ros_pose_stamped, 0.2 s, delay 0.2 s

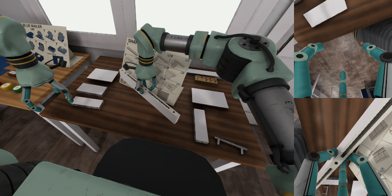R 494 122 142, -1 3 -100, 88 -47 -3, 11, tips 0 -23 146, 2 6 145, -11 5 143. L 302 444 197, -7 -2 -100, 16 -99 1, 104, tips 0 60 147, 52 -30 147, -52 -30 146. Base. Head 13 48. Camera 102 21 529, 65 15 -75, 23 -97 0
right_pose: {position: {x: 0.4938, y: 0.1223, z: 0.1422}, orientation: {x: -0.859, y: -0.512, z: -0.004, w: 0.017}}
right_gripper: {position: 0.0113}
right_thumb: {thumb_x: 0.0000, thumb_y: -0.0228, thumb_z: 0.1463}
right_index: {index_x: 0.0016, index_y: 0.0059, index_z: 0.1450}
right_middle: {middle_x: -0.0109, middle_y: 0.0051, middle_z: 0.1430}
left_pose: {position: {x: 0.3017, y: 0.4438, z: 0.1971}, orientation: {x: 0.996, y: 0.080, z: -0.035, w: 0.005}}
left_gripper: {position: 0.1043}
left_thumb: {thumb_x: 0.0000, thumb_y: 0.0604, thumb_z: 0.1465}
left_index: {index_x: 0.0520, index_y: -0.0300, index_z: 0.1466}
left_middle: {middle_x: -0.0518, middle_y: -0.0302, middle_z: 0.1464}
base: {forward: 0.0000, left: 0.0000, turn_left: 0.000}
head: {pan: 0.231, tilt: 0.838}

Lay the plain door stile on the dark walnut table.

right_pose: {position: {x: 0.4950, y: 0.1227, z: 0.0728}, orientation: {x: -0.795, y: -0.606, z: 0.003, w: 0.001}}
right_gripper: {position: 0.0000}
right_thumb: {thumb_x: 0.0000, thumb_y: 0.0056, thumb_z: 0.1300}
right_index: {index_x: -0.0063, index_y: -0.0162, index_z: 0.1331}
right_middle: {middle_x: -0.0038, middle_y: -0.0108, middle_z: 0.1343}
left_pose: {position: {x: 0.3015, y: 0.4437, z: 0.1972}, orientation: {x: 0.996, y: 0.080, z: -0.035, w: 0.005}}
left_gripper: {position: 0.1047}
left_thumb: {thumb_x: 0.0000, thumb_y: 0.0603, thumb_z: 0.1465}
left_index: {index_x: 0.0520, index_y: -0.0299, index_z: 0.1460}
left_middle: {middle_x: -0.0514, middle_y: -0.0302, middle_z: 0.1466}
base: {forward: 0.0001, left: 0.0001, turn_left: 0.000}
